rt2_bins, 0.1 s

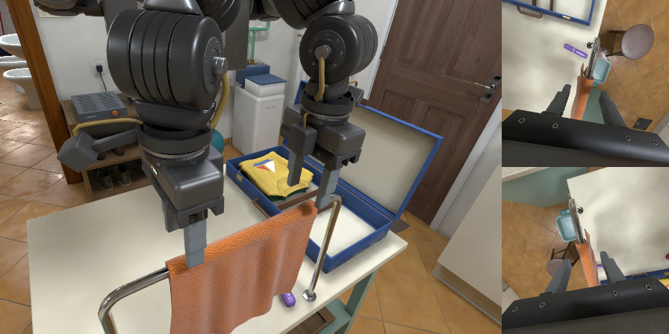R 669 -143 355, 0 0 -100, -99 -16 0, 54. L 636 61 355, 0 0 -100, 99 17 0, 54. Base. Camera 921 -190 624, -75 39 -54, 42 91 7

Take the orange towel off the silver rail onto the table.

0 129 127 124 128 128 128 129 128 128 122 128 128 128 131 128 128 128
